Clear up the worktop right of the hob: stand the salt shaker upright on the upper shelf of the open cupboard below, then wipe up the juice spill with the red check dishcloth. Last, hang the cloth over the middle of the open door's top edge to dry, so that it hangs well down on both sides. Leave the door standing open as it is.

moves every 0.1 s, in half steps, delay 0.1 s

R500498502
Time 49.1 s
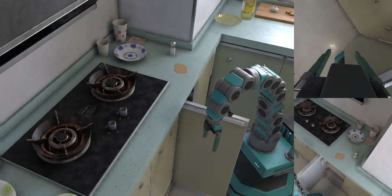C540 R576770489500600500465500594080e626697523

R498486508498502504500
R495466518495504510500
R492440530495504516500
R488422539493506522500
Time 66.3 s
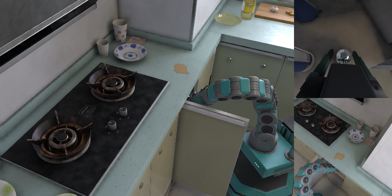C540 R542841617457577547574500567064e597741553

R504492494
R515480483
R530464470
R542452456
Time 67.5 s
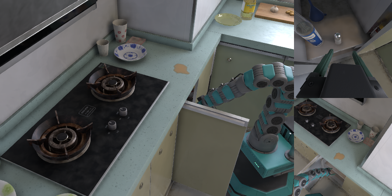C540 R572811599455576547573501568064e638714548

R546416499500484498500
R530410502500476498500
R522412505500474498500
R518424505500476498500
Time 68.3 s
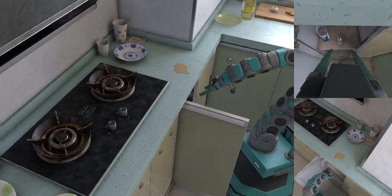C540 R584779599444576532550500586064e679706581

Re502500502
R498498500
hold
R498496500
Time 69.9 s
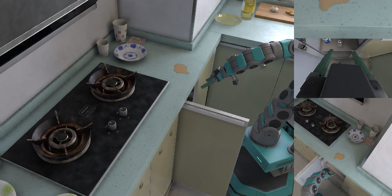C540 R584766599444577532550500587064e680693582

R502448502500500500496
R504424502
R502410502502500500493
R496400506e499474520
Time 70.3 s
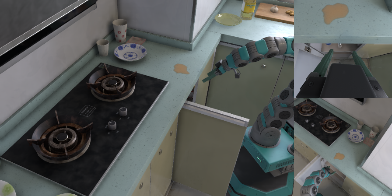C540 R585753599444577531549501587064e683692586

R487402513502502498491
R466416528
R444432543502502500496
R427450554
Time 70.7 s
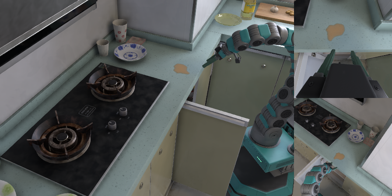C540 R580732604444577531549501587048e680686591

R418466562504502502496
R414476565
R416484567506500504496
R416490569506500506500
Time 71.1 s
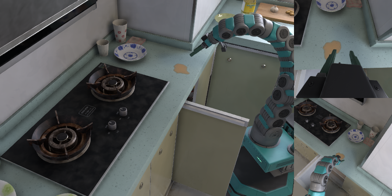C540 R562725617444577531549501587040e663683594

R414494569508502508496
R414496569509500511500
R414500569509500513496
R416502571509500513500
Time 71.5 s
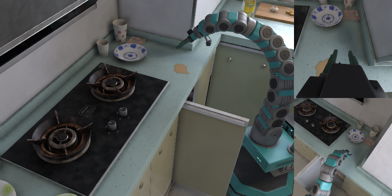C540 R543724633440573533549501587032e646685598

R416502569509500513497
R416500571509502515500
R418502568507502512496
R431500556507500510500
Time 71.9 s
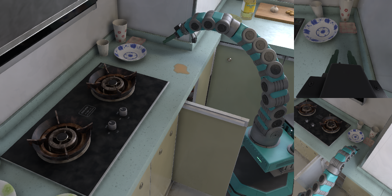C540 R525725649435567535549501587025e628692601

R445500545508500508500
R456500540508502506500
R456498538508502506497
R456496540506502506500e434534498
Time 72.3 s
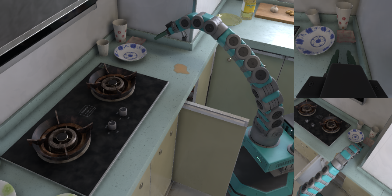C540 R513724658431562537548501588022e611699600

R454498539506502506500e441532511
R458500536506502506500e447530517
R466498530504500506500e457532520
R479500519504500504500
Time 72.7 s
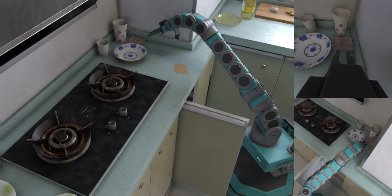C540 R504725666429559539548500587022e597707601

R490496507
hold
R502498498500500502500
hold
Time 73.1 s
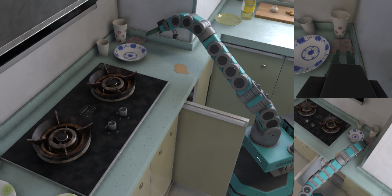C540 R501725668428557540548500587022e593710603

R502498500
R492504504
R476514505500500498500
R464522506498500496500
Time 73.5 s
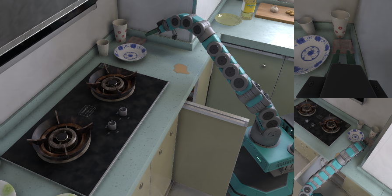C540 R500726668428557540548500587022e592710603

R462526508498500496500
R464524508498500498500
R464526506498498498500
R464538508498498498500
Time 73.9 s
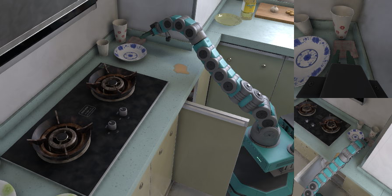C540 R491732670430560539549499587022e582718609

R467542510
R477538509e499500516
R490526505e514478507
R500508500e508484500
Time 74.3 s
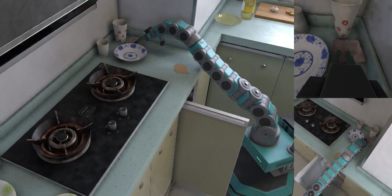C540 R484741673431561539549500587022e579724615

R502500498500500500500e502496502
Re500500504
hold
R502496496
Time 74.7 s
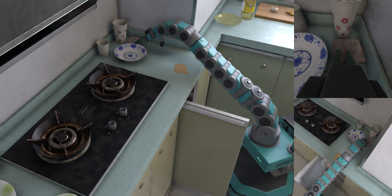C540 R484743673431561538549500587022e580721615

R502500498
R502502498
R502504498
R504504498
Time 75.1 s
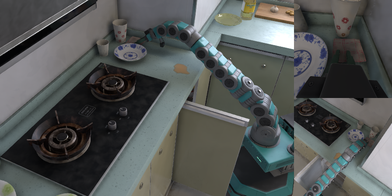C540 R484743672431561538548500588022e581720614

R502506500
R502506500
R502504500
R502506498
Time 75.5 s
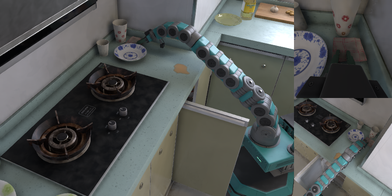C540 R484744672431561539548500588022e582719614

R500508500
R502498500
hold
hold
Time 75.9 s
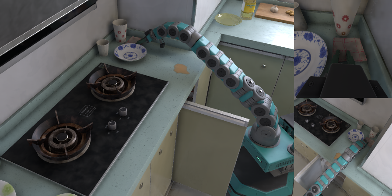C540 R484744672431561538548500588022e582719614

hold
hold
hold
R502498498500500500490
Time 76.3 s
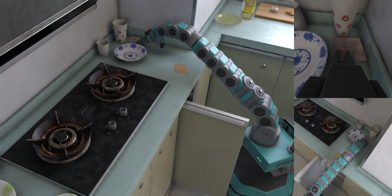C540 R484744672431561538548500588022e582719614

R502498498500500500490
R502498500500500500490
hold
hold
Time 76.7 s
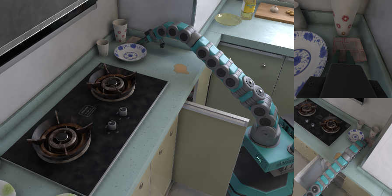C540 R484744672431561538548500588022e582719614

hold
hold
R502498498500500500492
R502498498500500500494
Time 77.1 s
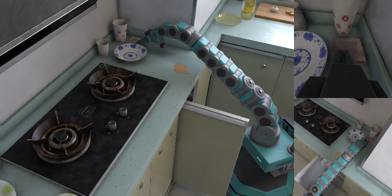C540 R484744672431561538548500588012e582719614

R502498500500500500494
hold
R502498500500500500495
hold
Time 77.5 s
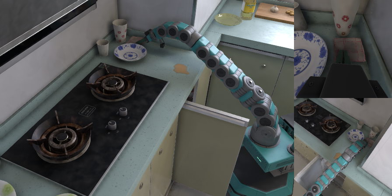C540 R484744672431561538548500588002e582719614

hold
hold
hold
R510478495500498502500
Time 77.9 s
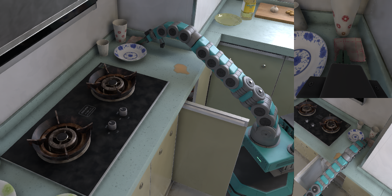C540 R484744672431561538548500588002e582719614

R521452491502496504500
R531424486504494506500
R539410480504492508500
R543406474504492508500
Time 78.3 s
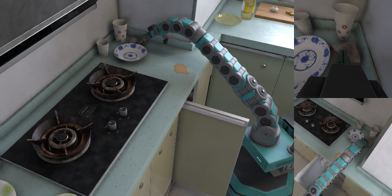C540 R489732670427557537545500589002e587713613

R546408470502494506500
R548408465502496506500
R548414463502498504500
R552412459502500504500
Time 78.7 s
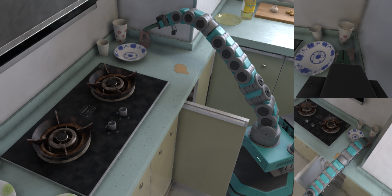C540 R499713663423552535542500591002e599701608

R550416459502500504500
R552416457
R553418455500500502500
R555430447500500500500
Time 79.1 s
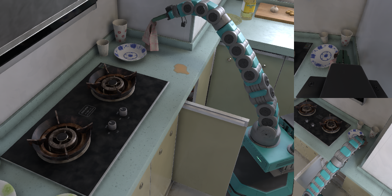C540 R510694654421550536542500591002e609690601

R561442439498498496500
R568462428495498490500
R567482420493498484500
R567488416493498482500
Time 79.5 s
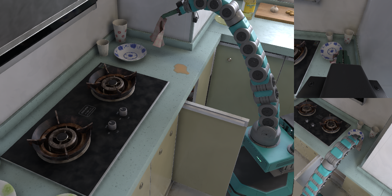C540 R524683640423553535541500591002e620681592

R567494416491498479500
R569496416489496479500
R569498416489496479500
R562522421489498475500
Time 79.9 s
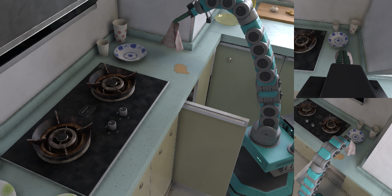C540 R539682621430565530540500592002e630674581

R552552431488498471500
R535580456486498469500
R519598481486498469500
R508610492488498469500
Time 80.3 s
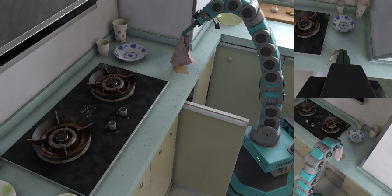C540 R549695609444579523539500592002e635672574

R506606494488498471500
R506602496489498475500
R504598498491498481500
R506588496495500488500
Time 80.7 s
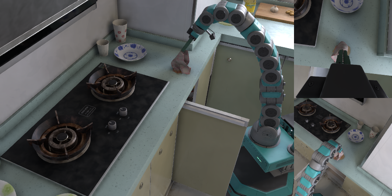C540 R550719608460590516537500593002e631675576

R504578498496500492500e498512492
R504574498e500512492
R502568500
R502552498
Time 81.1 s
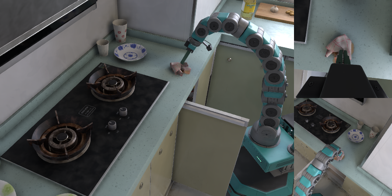C540 R550738607465593513537501593002e630678576

R502536500
R502518500
hold
hold
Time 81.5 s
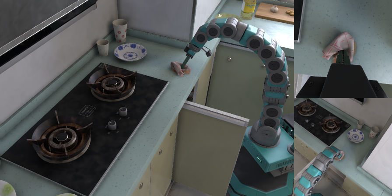C540 R550744607465593514537501593002e631680576

hold
R499502488
R496502468
R493502446
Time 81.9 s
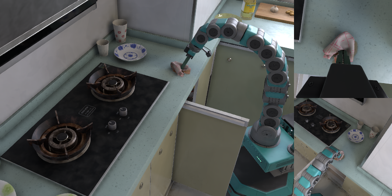C540 R550744605465593514537500593002e631680575

R490502433
R475500439
R452500455
R445502489
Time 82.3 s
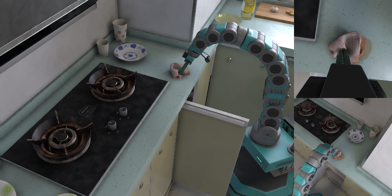C540 R546744592465593514537500593002e630680566

R451502525
R469498552
R490502570
R510498573
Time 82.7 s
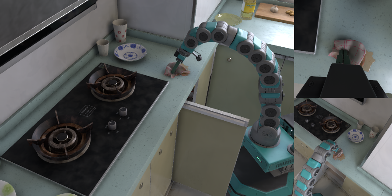C540 R536745599466593513537501593002e619683571

R524500571
R532498570
R534498568
R536500568
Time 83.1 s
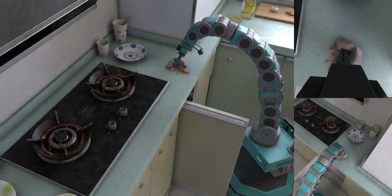C540 R541745614465593513537501593002e621683581

R540500564
R549500553
R560500537
R563500512
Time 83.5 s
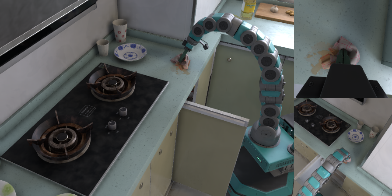C540 R551745627464593513537501593002e628682589

R555500479
R541500454
R524500437
R504500430
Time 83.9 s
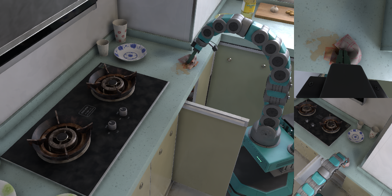C540 R562745621464592514537500593002e640680585

R484500429
R472500432
R468502432
R470502432
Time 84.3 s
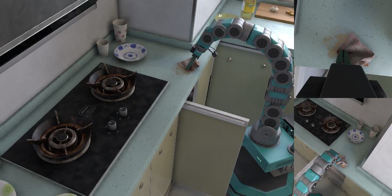C540 R558745606465593514538500593002e639679575

R470502432
R463502440
R451502453
R445502479
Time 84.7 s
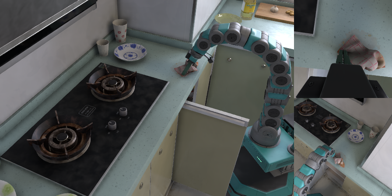C540 R550745592466593514538500593002e633679566

R447500515
R463502546
R486502565
R508502573
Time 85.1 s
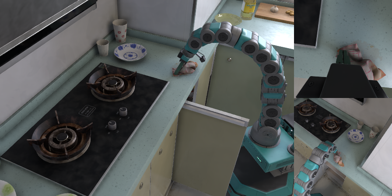C540 R541745596466593513537501593002e623681569

R524500575
R532500572
R536502572
R536500570
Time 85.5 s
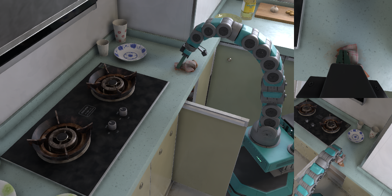C540 R546745611465593513537501593002e626681578

R534500572
R534500570
R534498568
R531500560
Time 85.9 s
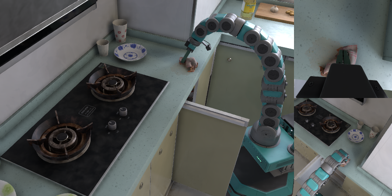C540 R554745626465593513537501593002e632681588

R523500547
R516500529
R507500514
hold
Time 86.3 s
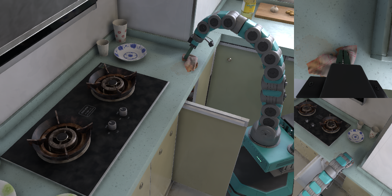C540 R558745634465593513537501593002e635682594

hold
hold
hold
Re504502506
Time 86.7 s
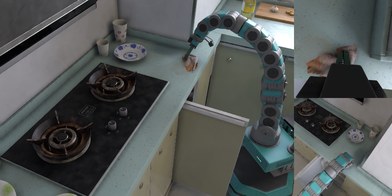C540 R558745634465593513537501593002e635682594

Re507504512
hold
Re505506512
hold
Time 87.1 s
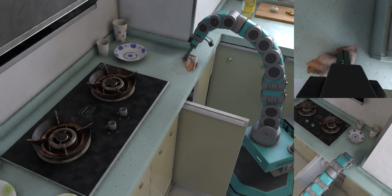C540 R558745635465593514537500593002e635682596

R498500492e504506508
R491500473
R481500451
R473500436
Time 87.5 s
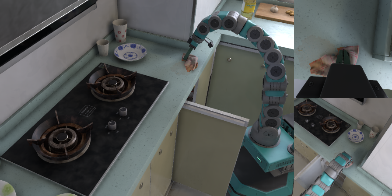C540 R556745631465593514537500593002e636683597

R470500428
R468500426
R466500426
R466500426
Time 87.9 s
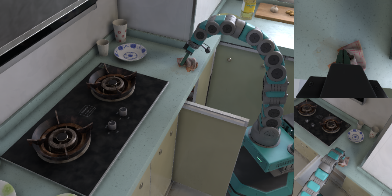C540 R550745615466593514538500593002e632682587

R466500426
R466500426
R466498426
R468492426
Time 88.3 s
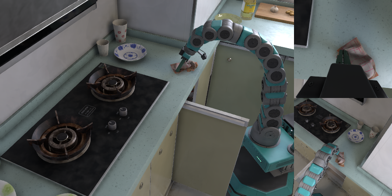C540 R543745599466593514538500593002e627681578

R474482428
R482466435
R493454438
R511444445498500502500
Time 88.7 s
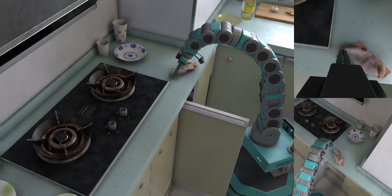C540 R538740584466593514537500593002e622681568

R535442450496500504500
R558442459496500508500
R574442464494500508500
R580440462494500506500
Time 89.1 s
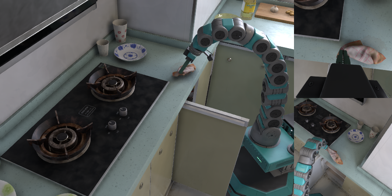C540 R547727573461591512538504593002e631676562

R580442462494500506500
R586448465494500506500
R590458465494498504500
R592466463496498502500
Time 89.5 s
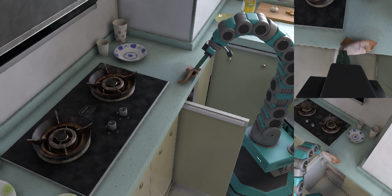C540 R565715565456589508537510592002e651671559

R594472463498498500500
R596472463498498502500
R594474465e584500499
R594472463498498500500e579500516
